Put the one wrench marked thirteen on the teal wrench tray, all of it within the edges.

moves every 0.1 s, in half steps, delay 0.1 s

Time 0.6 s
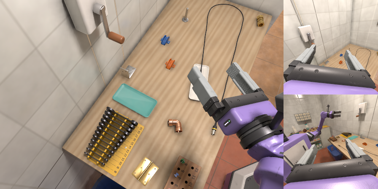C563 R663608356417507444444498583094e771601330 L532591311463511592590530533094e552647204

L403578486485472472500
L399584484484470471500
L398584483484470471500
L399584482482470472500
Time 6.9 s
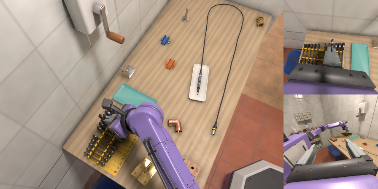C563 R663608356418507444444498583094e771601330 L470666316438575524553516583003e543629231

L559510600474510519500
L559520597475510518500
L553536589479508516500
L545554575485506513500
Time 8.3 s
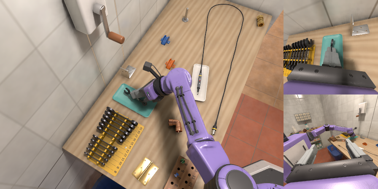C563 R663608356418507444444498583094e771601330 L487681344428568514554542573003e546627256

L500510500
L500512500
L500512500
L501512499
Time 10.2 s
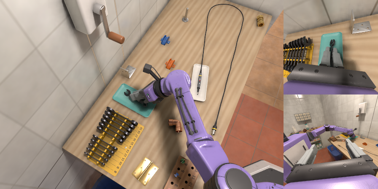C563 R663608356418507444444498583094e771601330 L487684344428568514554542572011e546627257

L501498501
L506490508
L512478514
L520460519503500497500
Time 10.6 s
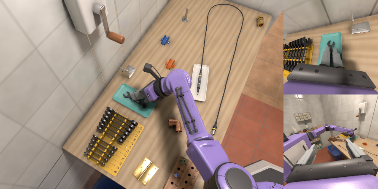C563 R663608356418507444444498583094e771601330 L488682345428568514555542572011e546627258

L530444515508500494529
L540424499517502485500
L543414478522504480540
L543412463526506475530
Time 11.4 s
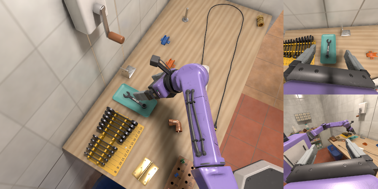C563 R663608356418507444444498583094e771601330 L500658340443576532563515576094e544623240

L505490494504500496500
L500498500
hold
hold
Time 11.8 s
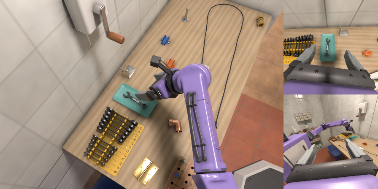C563 R663608356418507444444498583094e771601330 L501657340445576533564512576094e544623239

hold
hold
hold
hold
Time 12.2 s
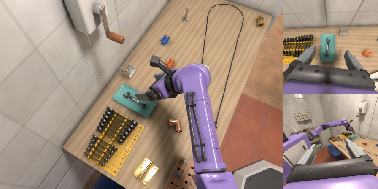C563 R663608356418507444444498583094e771601330 L501657340445577533563512576094e544623239

hold
hold
hold
hold
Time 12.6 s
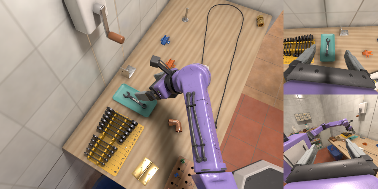C563 R663608356418507444444498583094e771601330 L501657340445577533563512576094e544623239

done
